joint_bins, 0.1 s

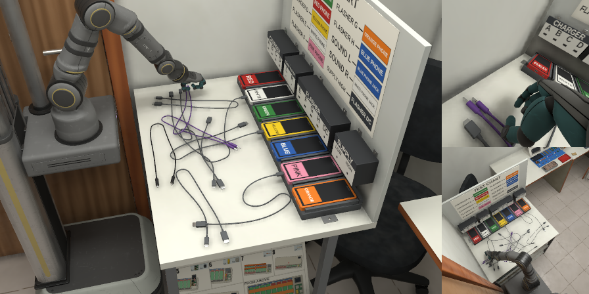R joints 10 21 29 129 7 -8 8, 457 175 826, -2 32 -95, 100 7 0, 10, tips 14 24 90, 15 55 91, 5 37 62. Torso joints 485. Base. Camera 255 -1231 1760, 16 74 -65, 98 -22 -1

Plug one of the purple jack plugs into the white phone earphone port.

101 128 105 129 148 121 125 30 128 128 128 128 128 128 128 128 128 128 128 128 128
